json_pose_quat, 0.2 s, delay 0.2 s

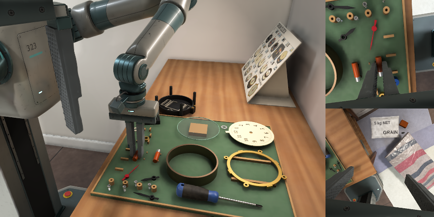R 427 -488 349, 0 0 -100, -58 -82 0, 128. L 419 -79 25, 0 0 -100, -100 0 0, 13. Base. Camera 626 -665 508, -19 86 -48, 98 21 0
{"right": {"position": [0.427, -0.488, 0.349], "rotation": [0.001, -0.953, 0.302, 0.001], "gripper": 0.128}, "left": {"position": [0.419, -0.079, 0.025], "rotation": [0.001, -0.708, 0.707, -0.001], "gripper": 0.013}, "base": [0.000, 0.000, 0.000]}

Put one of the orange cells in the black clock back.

{"left": {"position": [0.420, -0.077, 0.069], "rotation": [0.001, -0.739, 0.674, 0.000], "gripper": 0.000}}
